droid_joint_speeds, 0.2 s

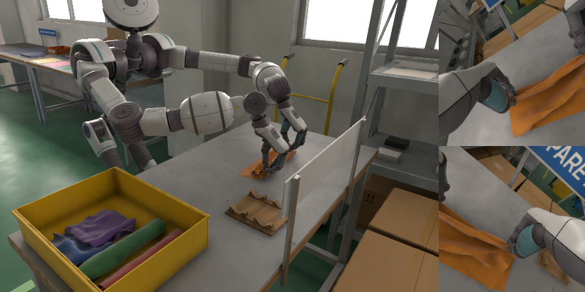R joints 104 19 -66 70 53 -82 39, 923 -29 898, -21 -3 -98, 97 9 -21, 0, tips 20 48 153, 27 65 155, 6 62 154. L joints 113 40 -85 85 63 -72 54, 888 194 893, -16 -2 -99, -98 -10 17, 0, tips 22 -52 151, 29 -69 154, 6 -65 152. Torso joints 386. Base. Camera 1429 -954 1465, -57 71 -42, 78 63 1

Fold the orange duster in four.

[0.03, -0.11, -0.06, -0.32, 0.08, 0.14, -0.21, 1.00, 0.000, 0.000, 0.000, 0.000, 0.000, 0.000, 0.000, 0.000, 0.000, -0.05, -0.04, -0.01, -0.07, -0.15, 0.13, 0.07, 1.00, 0.000, 0.000, 0.000, 0.000, 0.000, 0.000, 0.000, 0.000, 0.000, 0.004, 0.000, 0.000, 0.00]
